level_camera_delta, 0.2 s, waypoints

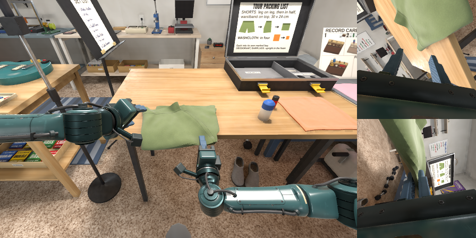R 84 407 394, 0 1 100, 1 -100 1, 9. L -137 304 407, 24 51 83, -69 69 -22, 56. Base. Head 0 38. Camera 1188, 0 62 79, 100 0 0

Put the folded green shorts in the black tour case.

R500501500500500500497 L493501532493518523500 B500500500 E505498
